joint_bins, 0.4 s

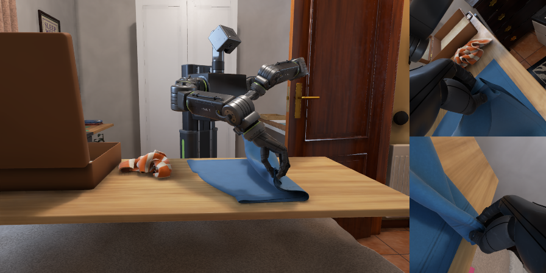R joints 81 45 -86 46 111 -52 -65, 682 -386 868, 20 -16 -97, 64 77 0, 0, tips 15 39 101, 17 52 106, 2 49 105, -10 45 102, -23 46 92. L joints 108 7 -100 94 136 -54 -51, 354 -147 986, 0 0 -100, 56 83 0, 0, tips 16 -39 102, 17 -52 106, 3 -45 105, -11 -42 103, -23 -43 92. Torso joints 645. Base. Camera 1121 -1012 1090, -75 64 -15, 65 76 0

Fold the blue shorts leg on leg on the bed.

127 131 129 130 129 128 127 0 128 128 128 128 128 128 128 128 128 128 128 128 128 128 128 129 125 128 128 128 129 130 0 128 128 128 128 128 128 128 128 128 128 128 128 128 128 128 128 128 128 128
